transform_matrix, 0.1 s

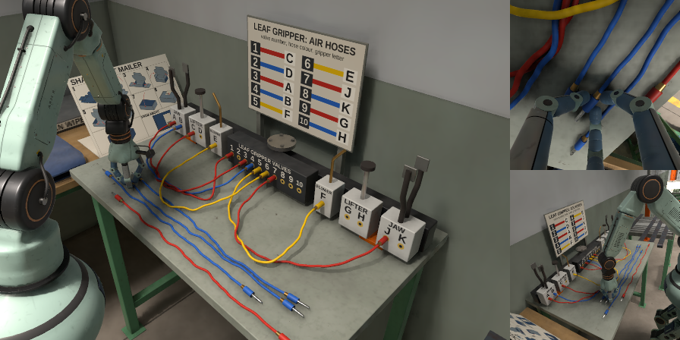R 337 269 14, 0 0 -100, -100 1 0, 16, tips 0 -17 145, 14 8 145, -13 8 145. Base. Camera -135 -771 752, 59 60 -54, 71 -70 0
matrix: -0.009 -1.000 0.001 0.337 -1.000 0.009 -0.003 0.269 0.003 -0.002 -1.000 0.014; gripper: 0.016; thumb: 0.000 -0.017 0.145; index: 0.014 0.008 0.145; middle: -0.013 0.008 0.145
base: 0.000 0.000 0.000

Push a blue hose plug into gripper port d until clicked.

matrix: -0.011 -0.994 0.106 0.336 -1.000 0.008 -0.021 0.268 0.020 -0.107 -0.994 0.012; gripper: 0.017; thumb: 0.000 -0.019 0.147; index: 0.013 0.007 0.147; middle: -0.016 0.009 0.146
